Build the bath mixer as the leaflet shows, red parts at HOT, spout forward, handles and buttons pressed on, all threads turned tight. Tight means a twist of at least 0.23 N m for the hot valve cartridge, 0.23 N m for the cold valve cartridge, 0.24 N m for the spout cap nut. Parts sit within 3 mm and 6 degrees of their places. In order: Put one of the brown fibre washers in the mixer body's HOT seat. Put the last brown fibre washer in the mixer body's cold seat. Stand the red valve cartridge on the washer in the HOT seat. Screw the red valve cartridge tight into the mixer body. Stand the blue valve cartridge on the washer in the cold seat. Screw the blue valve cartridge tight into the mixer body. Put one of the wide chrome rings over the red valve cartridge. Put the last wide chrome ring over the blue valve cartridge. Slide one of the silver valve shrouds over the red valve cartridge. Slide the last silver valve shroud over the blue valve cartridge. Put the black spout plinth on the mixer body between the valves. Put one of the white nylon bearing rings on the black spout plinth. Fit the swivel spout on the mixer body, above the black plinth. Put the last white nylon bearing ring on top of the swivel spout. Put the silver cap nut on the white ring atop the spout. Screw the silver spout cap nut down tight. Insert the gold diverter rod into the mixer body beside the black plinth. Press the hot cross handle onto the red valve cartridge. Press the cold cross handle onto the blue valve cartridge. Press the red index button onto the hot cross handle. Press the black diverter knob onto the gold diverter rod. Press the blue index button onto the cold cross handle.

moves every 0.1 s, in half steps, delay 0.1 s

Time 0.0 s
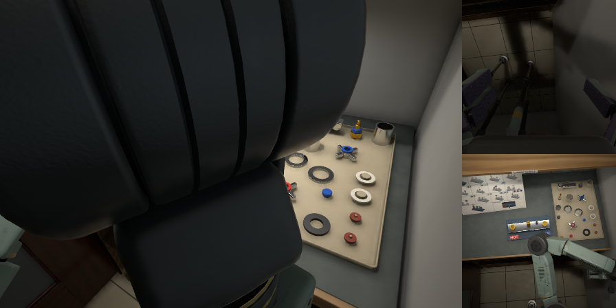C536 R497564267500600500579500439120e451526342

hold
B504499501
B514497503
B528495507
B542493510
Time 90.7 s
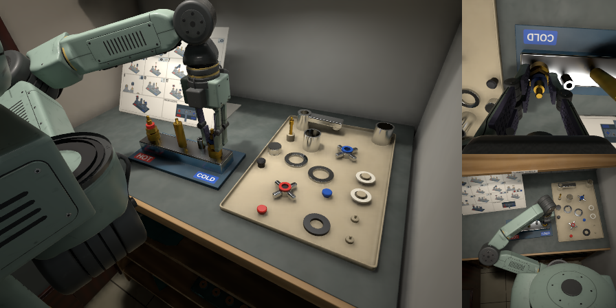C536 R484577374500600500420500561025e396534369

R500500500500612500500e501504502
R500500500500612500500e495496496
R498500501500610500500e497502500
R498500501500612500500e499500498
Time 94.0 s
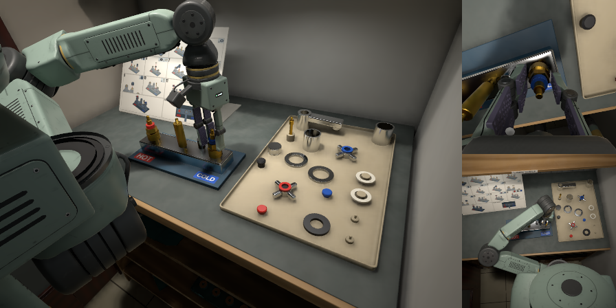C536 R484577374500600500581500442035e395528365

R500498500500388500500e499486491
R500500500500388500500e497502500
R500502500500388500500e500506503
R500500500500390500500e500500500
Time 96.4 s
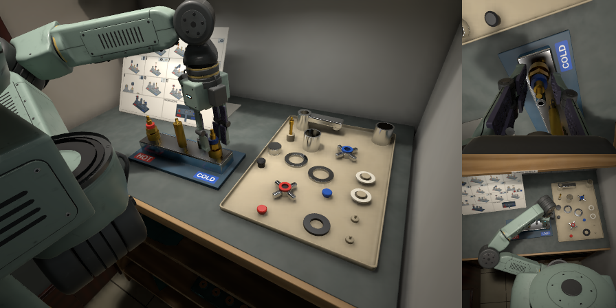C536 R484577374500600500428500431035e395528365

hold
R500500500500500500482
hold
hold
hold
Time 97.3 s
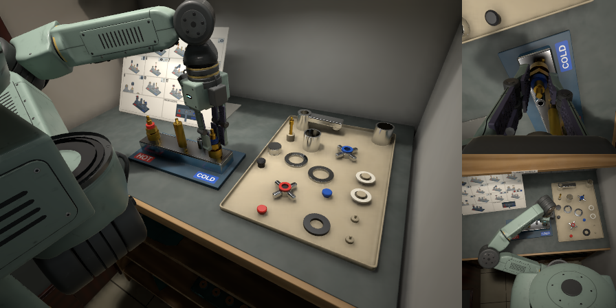C536 R484577374500600500428500431025e395528365

R500500500500524500500
R500500500500566500500
R500500500500598500500
R500500500500610500500e506532518
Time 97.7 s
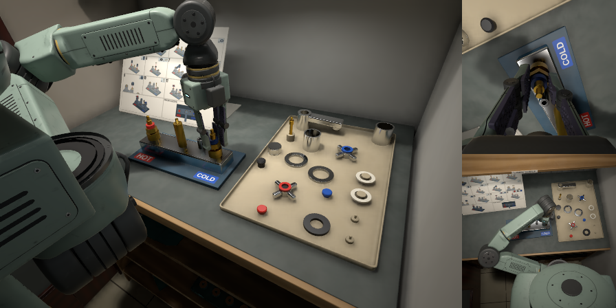C536 R484577374500600500410500456025e396534369

R500500500500610500500e501502502
R500500500500608500500e500500500
R500500500500610500500e500500500
R500500500500610500500e498504501
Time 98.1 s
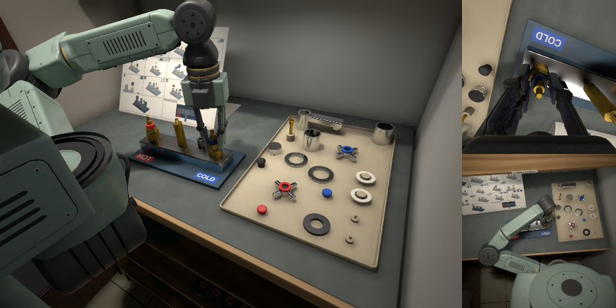C536 R484577374500600500406500535025e396535369

R500500500500608500500e500502500
R500500500500610500500e498496497
R500500500500610500500e499498498
R500500500500610500500e500506503
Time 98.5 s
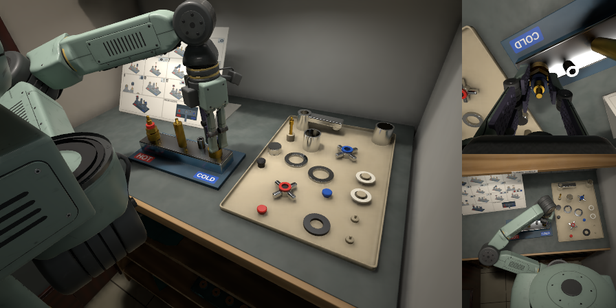C536 R484577374500600500461500592025e396535369

R498500501500610500500e500502500
R498500501500610500500e498496497
R498500501500610500500e500502500
R500500500500610500500e500500500
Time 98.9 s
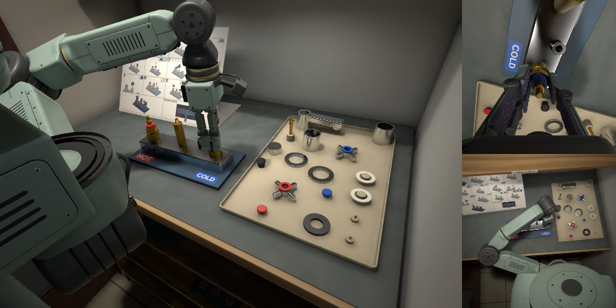C536 R484577374500600500539500592025e395535369

R501500502500610500500e502506503
R501500502500610500500e501502502
R500500503500608500500e499492496
R500500503500612500500e500500500
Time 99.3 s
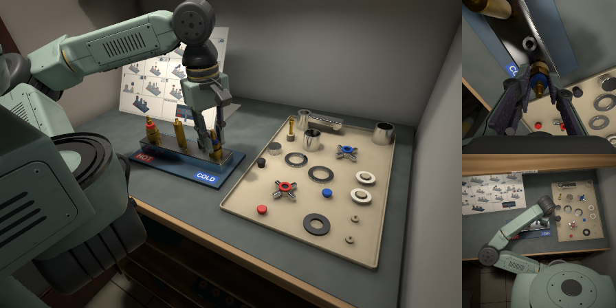C536 R484577374500600500593500536025e395535369

R501500502500610500500e501502502
R501500502500612500500e502502503
R501500502500608500500e501500502
R501500502500612500500e502494499
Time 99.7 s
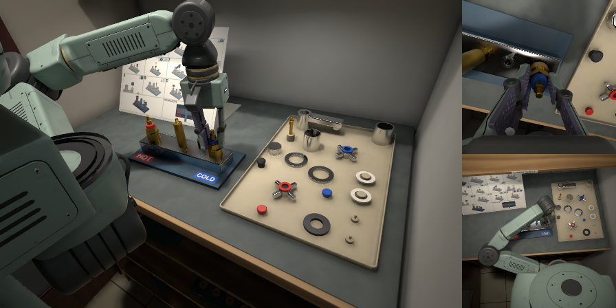C536 R484577374500600500590500457025e395536369

R501500502500610500500e506512508
R501500502500612500500
R501500502500588500500
R501500502500544500500
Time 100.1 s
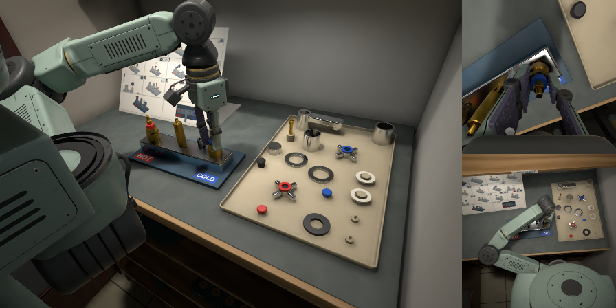C536 R484577374500600500533500406025e397542373

hold
hold
R501500502500498500510
hold
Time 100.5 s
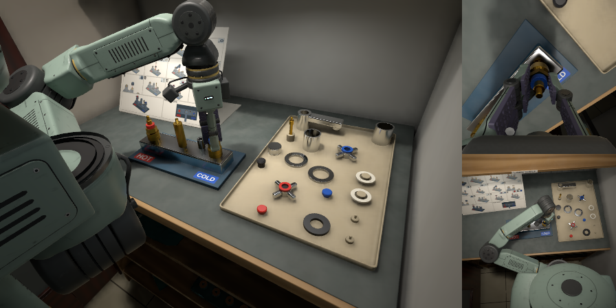C536 R484577374500600500522500403025e397543373

hold
hold
R499500498500492500500
R499500498500458500500e492472486
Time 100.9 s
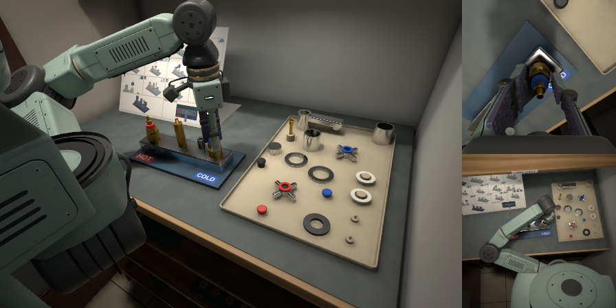C536 R484577374500600500523500403035e397542373

R500500500500420500500
R500500500500400500500
R500500500500396500500e488442467
R500500500500396500500
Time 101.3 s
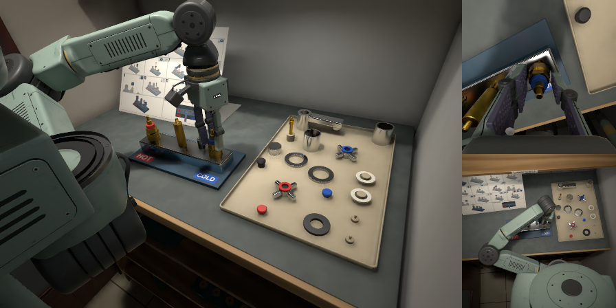C536 R484577374500600500572500431035e395532367

R500498500500394500500e494460475
R500500500500394500500e497478485
R500500500500398500500e498498497
R500500500500396500500e498508504
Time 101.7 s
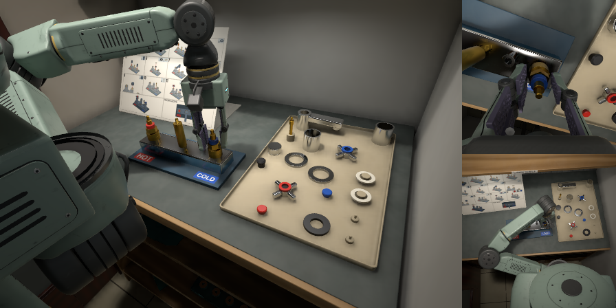C536 R484577374500600500600500500035e395526364

R500500500500396500500e497500500
R500500500500396500500e500500500
R500500500500396500500e498496497
R500500500500398500500e499498498
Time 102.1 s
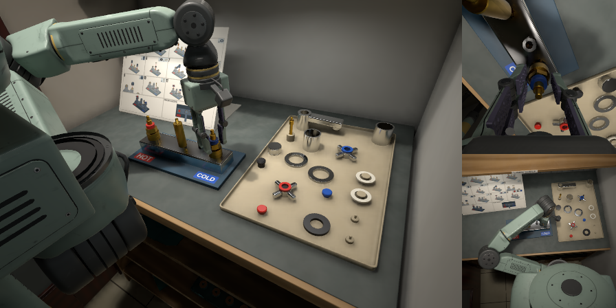C536 R484577374500600500572500570035e394526364

R500500500500398500500e501508504
R500500500500398500500e501502502
R500500500501398502500e502496499
R500500500501396502500e500498500
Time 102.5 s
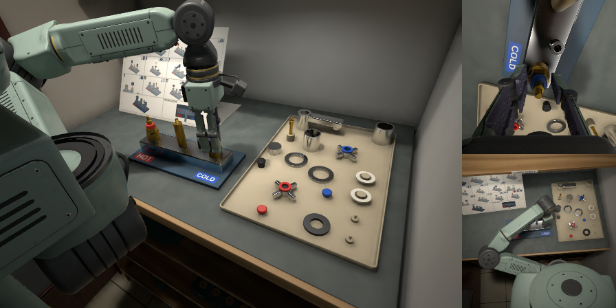C536 R484577374500600500505500600035e395526364

R500500500500394500500e500502500
R500500500500394500500e498502501
R500500500500396500500e500502503
R500500500500398500500e500494497
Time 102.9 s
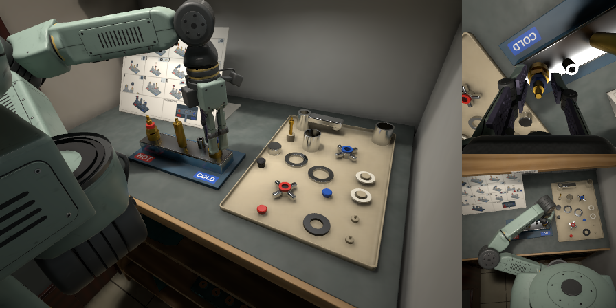C536 R484577374500600500434500575035e395526364

R500500500500402500500e501502502
R500500500500440500500e502510506
R500500500500478500500
hold
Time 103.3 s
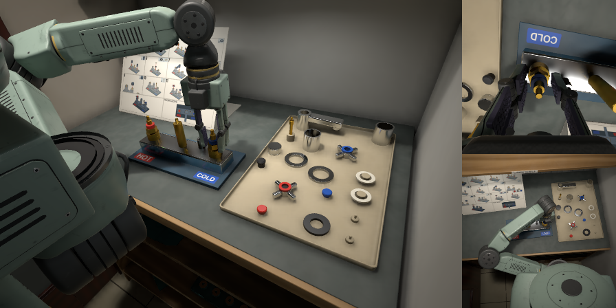C536 R484577374500600500404500529035e395527365

hold
R500500500500500500482
hold
hold
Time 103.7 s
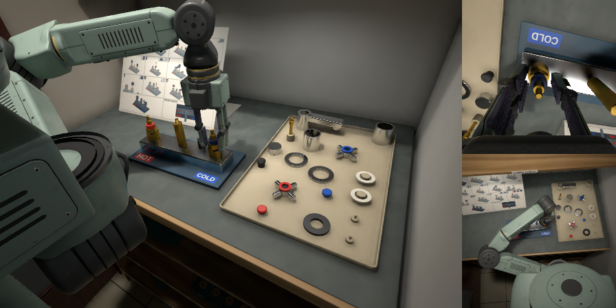C536 R484577374500600500404500529032e395527365

hold
hold
hold
hold
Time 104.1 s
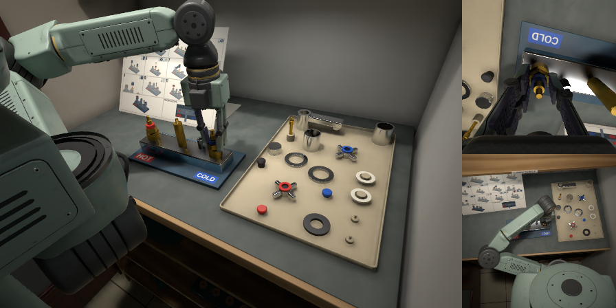C536 R484577374500600500404500529025e395527365

hold
R500500500500508500500
R500500500500544500500
R500500500500584500500
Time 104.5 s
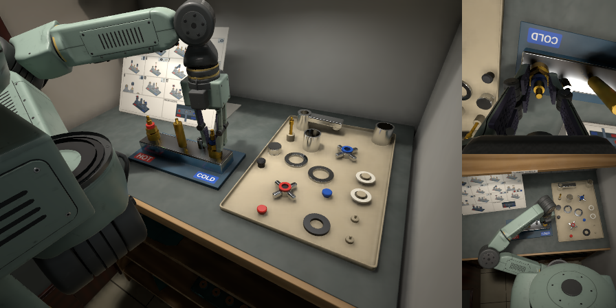C536 R484577374500600500409500541025e395529366

R500500500500602500500
R500500500500604500500e503528515
R500500500500606500500e498504501
R500500500500608500500e498496497
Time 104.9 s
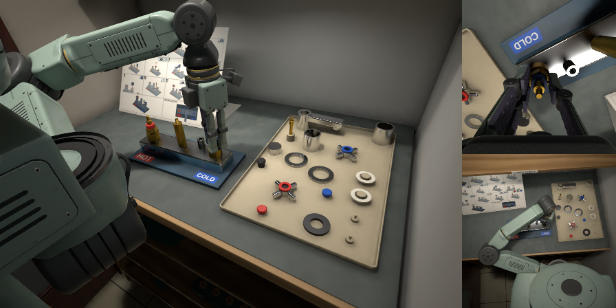C536 R484577374500600500462500592025e396535369

R500500500500608500500e498496497
R500500500500606500500e498496497
R500500500500608500500e500506503
R500500500500608500500e497500500
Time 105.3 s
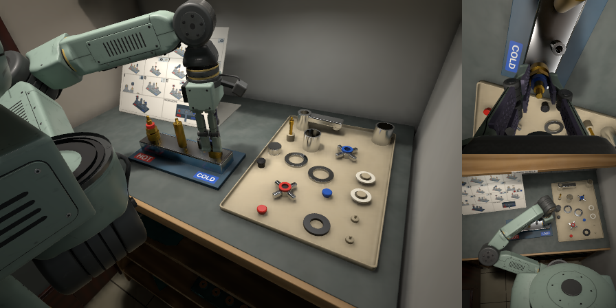C536 R484577374500600500538500592025e396535369

R500500500500610500500e498504501
R501500502500608500500e501502502
R501500502500606500500e500500500
R501500502500608500500e499496498
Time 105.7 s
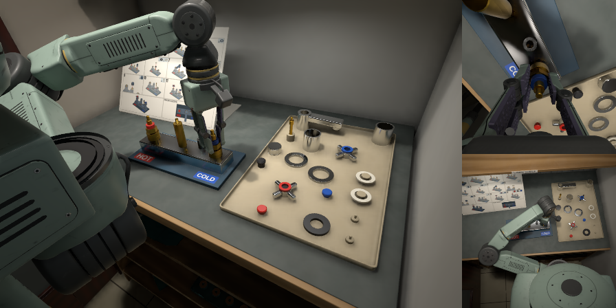C536 R484577374500600500593500537025e396535369

R501500502500606500500e499496498
R501500502500606500500e499496498
R501500502498606501500e502502503
R501500502498604501500e503496500
